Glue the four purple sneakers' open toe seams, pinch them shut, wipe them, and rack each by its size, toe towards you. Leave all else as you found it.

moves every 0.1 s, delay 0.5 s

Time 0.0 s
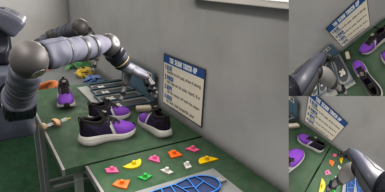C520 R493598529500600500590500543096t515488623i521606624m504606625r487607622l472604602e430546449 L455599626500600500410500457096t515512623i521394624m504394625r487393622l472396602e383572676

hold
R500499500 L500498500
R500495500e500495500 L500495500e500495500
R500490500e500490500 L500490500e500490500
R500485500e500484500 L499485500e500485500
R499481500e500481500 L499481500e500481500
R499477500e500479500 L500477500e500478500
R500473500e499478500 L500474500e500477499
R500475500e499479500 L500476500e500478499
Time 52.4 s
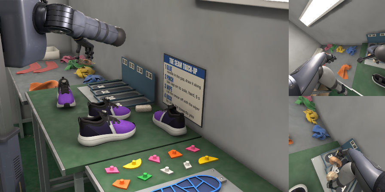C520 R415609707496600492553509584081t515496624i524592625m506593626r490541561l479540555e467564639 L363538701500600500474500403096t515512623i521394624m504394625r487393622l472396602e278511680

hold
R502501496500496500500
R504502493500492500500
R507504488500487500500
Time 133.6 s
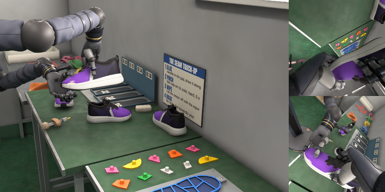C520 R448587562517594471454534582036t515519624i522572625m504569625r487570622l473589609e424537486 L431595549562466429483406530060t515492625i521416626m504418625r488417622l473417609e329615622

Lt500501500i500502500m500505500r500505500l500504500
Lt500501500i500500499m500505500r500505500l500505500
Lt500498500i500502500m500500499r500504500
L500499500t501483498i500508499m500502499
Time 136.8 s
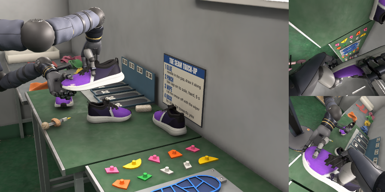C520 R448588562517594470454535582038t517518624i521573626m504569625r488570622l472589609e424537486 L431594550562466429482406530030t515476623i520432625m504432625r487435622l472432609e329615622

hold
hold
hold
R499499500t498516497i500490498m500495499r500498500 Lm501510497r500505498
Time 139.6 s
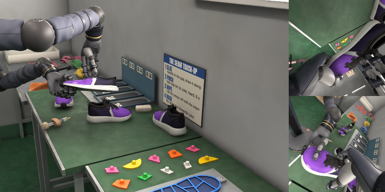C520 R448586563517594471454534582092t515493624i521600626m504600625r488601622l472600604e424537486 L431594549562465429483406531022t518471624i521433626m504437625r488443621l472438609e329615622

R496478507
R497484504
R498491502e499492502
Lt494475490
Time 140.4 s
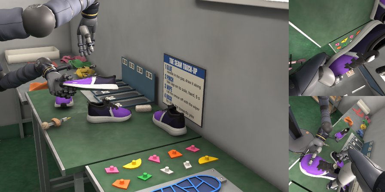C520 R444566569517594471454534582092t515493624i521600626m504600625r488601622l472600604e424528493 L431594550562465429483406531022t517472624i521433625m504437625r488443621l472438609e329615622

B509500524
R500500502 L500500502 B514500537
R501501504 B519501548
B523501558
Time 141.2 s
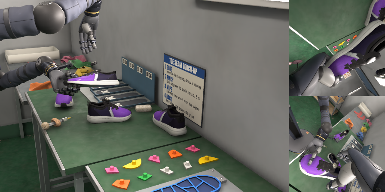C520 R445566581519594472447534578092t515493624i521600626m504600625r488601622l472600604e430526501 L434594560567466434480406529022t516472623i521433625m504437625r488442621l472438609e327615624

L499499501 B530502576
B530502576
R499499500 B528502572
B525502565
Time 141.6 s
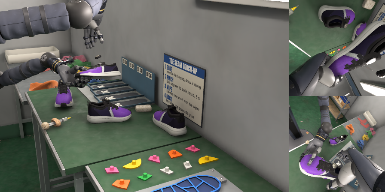C520 R446566607524594476435534568092t515493624i521600626m504600625r488601622l472600604e446526528 L439595585577466447476406525022t515472624i521433625m504437625r488442621l472438609e322615630

B522502556
B519501546
B514501535
R501499497 L501499498r500503499 B509501524
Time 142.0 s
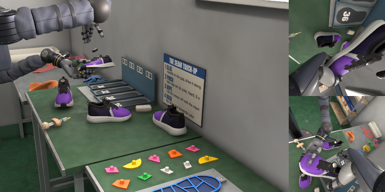C520 R439566645529594483420534549092t515493624i521600626m504600625r488601622l472600604e457527564 L437595622588466468470406518022t515473624i521434625m504437625r488442621l472438609e313615635

L501499497 B505501512
R500499496
hold
hold
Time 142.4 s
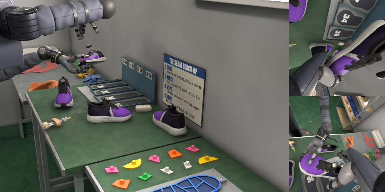C520 R429566666532594487413534536092t515493624i521600626m504600625r488601622l472600604e460526593 L431595643592465482468406514022t515473624i521434625m504437625r488442621l472438609e306615637

R500500500
hold
L500499500
hold
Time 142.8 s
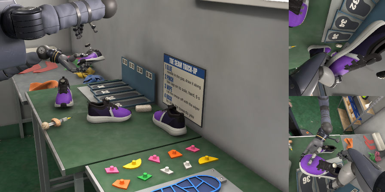C520 R427566672532594489412534532092t515493624i521600626m504600625r488601622l472600604e460526600 L430595648593465486467406512022t515473624i521434625m504437625r488442621l472438609e305615638

hold
hold
R506500497501503501500t500504501i500499500m500499500r500499500l500501499 L500500500500500500500 B500500500
R513500494501506501500t500512501i500491500m500490500r500490500l500495502
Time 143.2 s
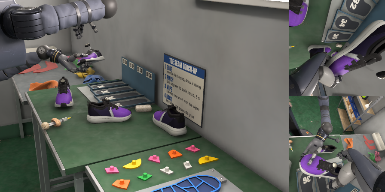C520 R427566671532594489412534532092t515493624i521600626m504600625r488601622l472600604e461527600 L430595648593465486467406512022t515473624i521434625m504437625r488442621l472438609e305615638

R523499488502509502500t500514501i500489500m500488500r500488500l500495503
R532499484504513503500t500511500i500490500m500488500r500488500l500494503
R541500480505517504500t500509500i500490500m500494500r500490500l500489503
R546500477505519504500t500503500i500497500m500495500r500495500l500489502e525506455 L500499499
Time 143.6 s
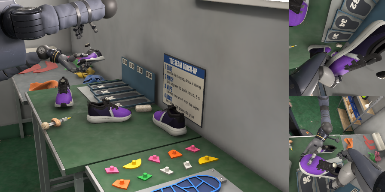C520 R427566671532594489412534533092t515493624i521600626m504600625r488601622l472600604e461527600 L430594648593465486467406512022t515473624i521434625m504437625r488442621l472438609e305615637

R549499476505520504500t500503500i500497500m500496500r500496500e522504453
R549499476505520504500t500501500i500500499m500499500e518505455
R548499476505520505500t500511499i500494499m500498499e515507454
R548500477506520505500t500500499i500500499m500499500e511506457 Le500499500
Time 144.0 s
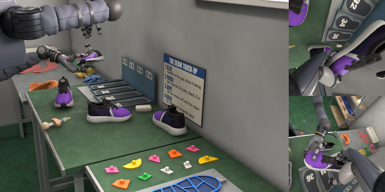C520 R438566666527596488417529548066t515507625i521588626m504587625r488588622l472595607e467528592 L430595648593465486467406513022t515473624i521434625m504437625r488442621l472438609e305615637

R547502477505520504500t500510499i500494500m500495500e508506459
R544505477505519504500t499496500i500501500m500499500e506507465
R538512481504516503500 Le501500500
R531523484503513502500
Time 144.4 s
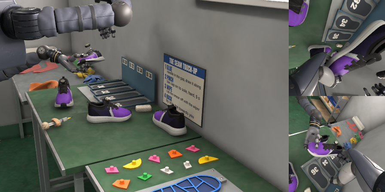C520 R459566656517598489434519572058t515511625i521584625m504584626r488583622l472584609e477531572 L430595648593466486467406513022t515473624i521434625m504437625r488442621l472438609e305615637

R523534489502510502500t500497500e501512481 Lt497475491i499522491
R517541493502507501500e500510485
R512549494502505501500
R511551494502504501500
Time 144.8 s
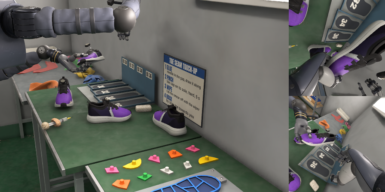C520 R478567647507600493457509590050t515516624i521580625m504581625r488583622l472584609e481534555 L430594648593465486467406513022t515473624i521434625m504437625r488442621l472438609e305614637

R510552494501504501500
R510551494501504501500
R510551495501505500500
R510552495501505500500e497516498
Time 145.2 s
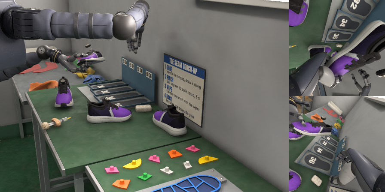C520 R487583642504600496469505595055t515512624i521582625m504582625r488583622l472584609e481539546 L430595648593466486467406513022t515473624i519434625m504438625r488443621l472438609e305615637

R510552495502504501500e497516502
R510550495502504501500
R508545495501504500500
R507538496501503500500
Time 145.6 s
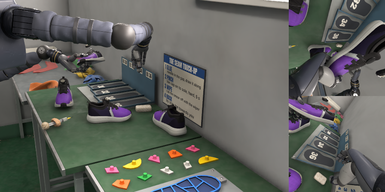C520 R492605640502600497475503597056t515511624i521582625m504582625r488583622l472584609e480547543 L430595648593466486467406513022t515473624i519434625m504438625r488443621l472438609e305615637

R505527497501502500500
R503518498
R501508499500501500500
R500502500
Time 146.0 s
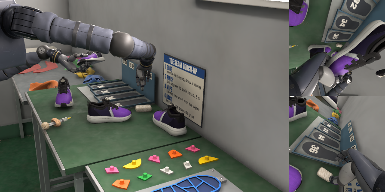C520 R496627638500600499481501598056t515511624i521582625m504582625r488583622l472584609e479555543 L430595648593466486467406513022t515473624i519434625m504438625r488443621l472438609e305615637

hold
hold
R499506500
R499512500
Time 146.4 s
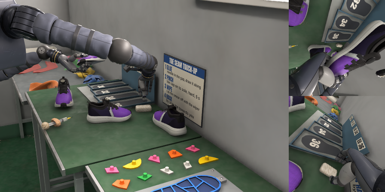C520 R498638637500600500484500599056t515511624i521582625m504582625r488583622l472584609e477561545 L430595648593466486467406513022t515473624i519434625m504438625r488443621l472438609e305615637

R499519500
R500521500
R499521500
R500518500
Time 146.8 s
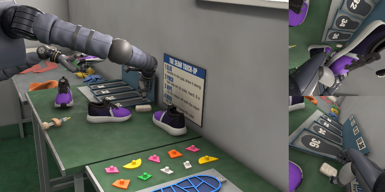C520 R498639637500600500484500599056t515511624i521582625m504582625r488583622l472584609e477561545 L430595648593465486467406513022t515473624i519434625m504438625r488443621l472438609e305615637

R500513500
R500508500
hold
hold
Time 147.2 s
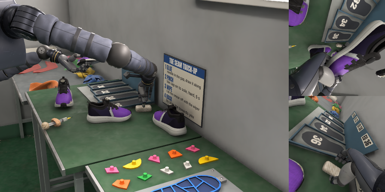C520 R498647637500600500484500599056t515511624i521582625m504582625r488583622l472584609e476565547 L430595648593466486467406513022t515473624i519434625m504438625r488443621l472438609e305615637

hold
R500500500
Rt500504500i500496500m500496500r500496500l500494500
R499500500500499500500t500505500i500495500m500495500r500495500l500493500
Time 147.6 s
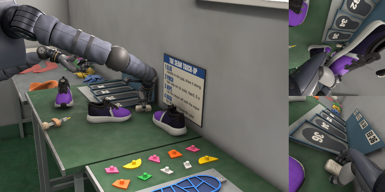C520 R498652637500600500484500599056t515511624i521582625m504582625r488583622l472584609e474569549 L430595648593465486467406513022t515473624i519434625m504438625r488443621l472438609e305615637

Rt500505500r500495500l500493500
Rt500504500i500496500m500495500r500495500l500493500
Rt500504500i500496500m500495500r500495500l500493500
Rt500504500r500495500l500494500
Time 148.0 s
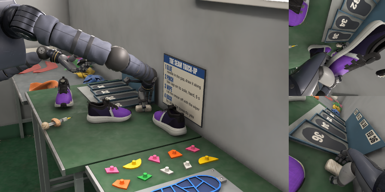C520 R498652637500600500484500599055t515512624i521582625m504582625r488583622l472584609e474569550 L430595648593465486467406513022t515473624i519434625m504438625r488443621l472438609e305615637

Rt500504500i500496500m500496500r500495500l501494500
Rt500504500i500496500m500496500r500495500l501494500
Rt500504500m499496500r500495500
Rt500499500i500497500m499500500r500495500l500496500
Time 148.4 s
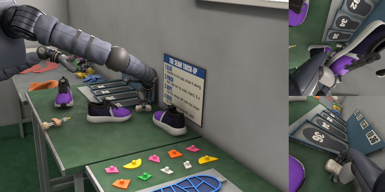C520 R498652637500600500484500599044t515517624i521576625m504576625r488576622l472575609e474569550 L430595648593465486467406513022t515473624i519434625m504438625r488443621l472438609e305615637

Rt500502500i500501501r500499500l500502500
Rt501513497i500496499m500498499r500498499
Rt501524494i500491498m501494498r500496499
Rt502529491i500486496m501492498
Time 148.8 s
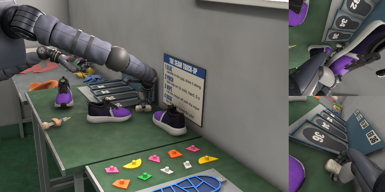C520 R498652637500600500483500599036t515521625i521572625m504571625r488570622l473567609e474569550 L430595648593465486467406513022t515473624i519434625m504438625r488443621l472438609e305615637

hold
Ri499484496m500491498r501495498l500499500
Rr501494498 Lt496474491i501522491m501508497r500502498
hold
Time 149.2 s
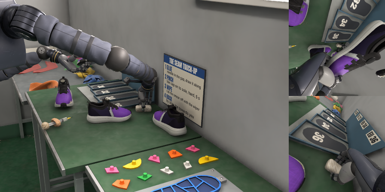C520 R498652637500600500483500599034t516522624i521571625m504571625r487569622l473568609e474569550 L430595648593465486467406513022t515473624i519434625m504438625r488443621l472438609e305615637

Rt500527491i500485496r500496499
R500499500 Lr501504498
R499495500e503494499
R498490500501500500500
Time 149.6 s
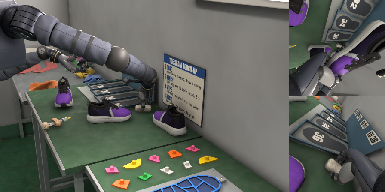C520 R498652637500600500483500599032t517523624i521571625m504570625r488568622l473568609e474569550 L430595648593465486467406513022t515473624i519434625m504438625r488443621l472438609e305615637

R495482500502499501500
R490474501502497503500
R484466502503495505500
R478461502504494506500
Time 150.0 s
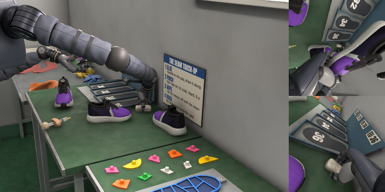C520 R498652637500600500483500599032t517523624i521571625m504570625r487568621l473567609e474569550 L430595648593465486467406513022t515473624i520434625m504438625r488443620l472438609e305615637

R473458503505493507500
R470457504506492509500t499527491e503488489
R469458504507491509500e502490490
R469458504507491509500e502491492
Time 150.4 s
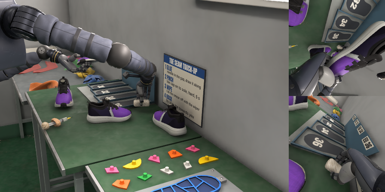C520 R495643638497600502481497598032t517523624i521571625m504570625r487568621l473567609e476565547 L430595648593465486467406513022t515473624i520435625m504438625r488443619l472438609e305615637

R469458504506491509500
R470457504506491509500
R469457504506491509500
R469457504506491509500
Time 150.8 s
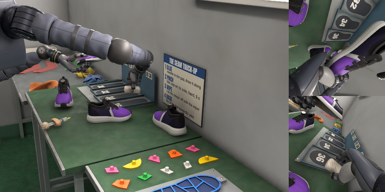C520 R483625639486599509471487595032t517523624i521571625m504570625r487568622l473567609e478560541 L430595648593465486467406513022t515473624i520435625m504438625r488443619l472438609e305615637

R469458504507491509500
R469458504507491509500t498527492m501491497e501496502
R469458505506492509500e502494506
R469459505506492509500
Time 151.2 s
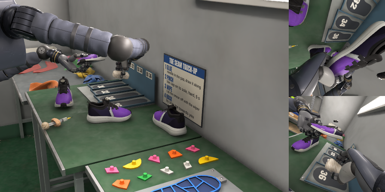C520 R469607641472595516461474588032t516523624i521571625m504570625r487568622l473567609e478557538 L430595648593465486467406513022t515473624i520435625m504438625r488443619l472438609e305615637

R472464504505492508500
R477469503505493507500
R483477502504495505500
R489485501502497504500
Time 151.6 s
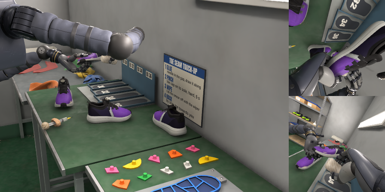C520 R457591643459589520455461580032t516523624i521571625m504570625r487568622l473567609e479555538 L430595648593465486467406513022t515473624i520435625m504438625r488443619l472438609e305615637

R494492501
hold
R500500500501500500500
Rt501528491i500487497
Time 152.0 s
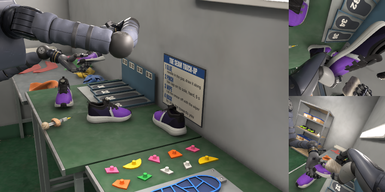C520 R444573645446581522451449571032t515523624i521570625m504569625r487569622l473567609e479555541 L430595648593465486467406513022t515473624i520435625m504438625r488443619l472438609e305615637

R500500499500500500500
R499500499
R499506498503501502500
R500514495507502505500
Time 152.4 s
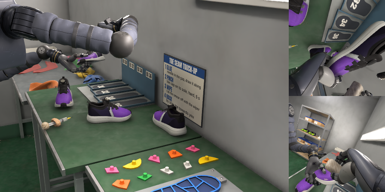C520 R442571645444580521451447569032t515523624i521570625m504569625r487569622l473567609e479555542 L430595648593465486467406513022t515473624i520435625m504438625r488443619l472438609e305615637

R500523492512502508500
R499528490515503510500
R498528491514503509500e485535483
R497524494512502507500e484535490 Lt497473491r500503499
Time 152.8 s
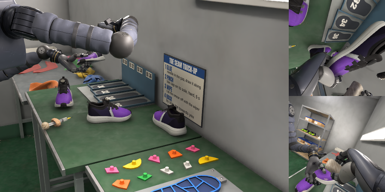C520 R442571645444580522451446569032t515523624i521570625m504570625r487569622l473567609e479555542 L430595648593465486467406513022t515473624i520435625m504438625r488443619l472438609e305615637

R495517499507501504500e487526497
R493510503503500502500e492516501
R493505503e495510503
R495503501e497507501
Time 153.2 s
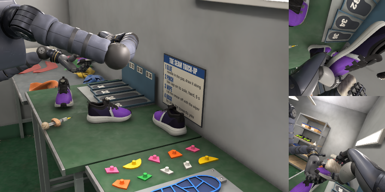C520 R441581642436567538462429559032t515523624i521570625m504570625r487569622l473567609e476563535 L430595648593466486467406513022t515473624i520435625m504438625r488443619l472438609e305615637

R493502497e497505497
R490501492e496504492
R489500489e496503490
R491500490499499501500t503528492m500491497r501495499e496504492
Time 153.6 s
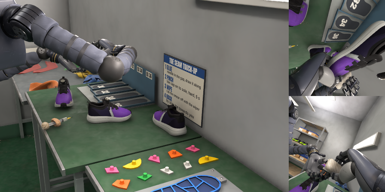C520 R439587643433559545466422553032t515523624i521570625m504570625r487569622l473567609e471575533 L430595648593466486467406513022t515474624i520435625m504438625r488443620l472438609e305615637

R497501498499498501500e495509502
R503502508e495512512
R508503516499498501500e497511520
R511503519
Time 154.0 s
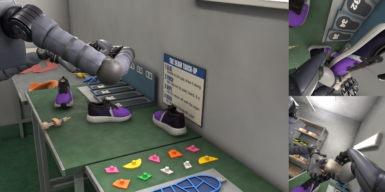C520 R437587641433559545466422553032t514523624i521570625m504570625r487569622l473567609e469577532 L429595648593466486468406513022t515474624i520435624m504438624r488444619l472438609e305615637

R511503518499499500500i499484496
R507502514499499500500
R500501504499499500500
R494500493499499500500t499527491
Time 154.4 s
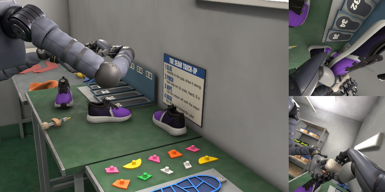C520 R437587641432559543466422552032t517524624i521571625m504570625r488569622l473567609e467580532 L429595648593466486468406513022t515473624i521435624m504438625r488443620l472438609e305615637

R489499485500499500500
R487499481500498500500
R487500482
R490500487499498501500e495504489
